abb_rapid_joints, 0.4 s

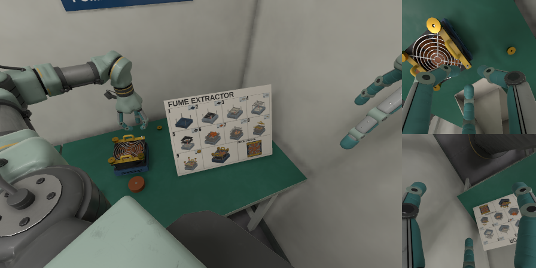R joints 117 20 -85 92 -110 129 120, 448 -56 433, 0 0 -100, 0 100 0, 142, tips 0 -82 147, 71 41 147, -71 41 147. L joints 89 91 -97 99 -121 98 23, 344 574 151, 0 -1 -100, 71 70 -1, 34, tips 0 25 147, 21 -13 147, -21 -12 146. Torso joints 390. Base. Head 38 46. Camera 87 52 645, 54 43 -72, 62 -79 0
T_ROB_R: MoveAbsJ [116.8,19.9,-84.6,91.9,-110.0,128.8,120.2], vmax, fine, tool0;
T_ROB_R: g_MoveTo 142.1;
T_ROB_R: Set_thumb [0.0,-81.8,146.7];
T_ROB_R: Set_index [70.7,40.8,146.7];
T_ROB_R: Set_middle [-70.7,40.8,146.7];
T_ROB_L: MoveAbsJ [88.6,90.9,-96.9,98.9,-120.9,98.0,22.8], vmax, fine, tool0;
T_ROB_L: g_MoveTo 33.7;
T_ROB_L: Set_thumb [0.0,24.9,146.7];
T_ROB_L: Set_index [21.2,-13.0,146.8];
T_ROB_L: Set_middle [-21.4,-12.3,146.4];
Set_torso [389.5];
Set_base [0.0,0.0,0.0];
Set_head [38.0,46.1];

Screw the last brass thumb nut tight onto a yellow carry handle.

T_ROB_R: MoveAbsJ [116.9,19.9,-84.5,92.1,-109.9,128.9,120.3], vmax, fine, tool0;
T_ROB_L: MoveAbsJ [80.4,72.1,-96.9,68.4,-112.8,88.0,40.7], vmax, fine, tool0;
T_ROB_L: g_MoveTo 33.8;
T_ROB_L: Set_thumb [0.0,25.0,146.7];
T_ROB_L: Set_index [20.5,-13.0,146.9];
T_ROB_L: Set_middle [-21.8,-11.9,146.3];
Set_base [0.3,0.1,0.0];
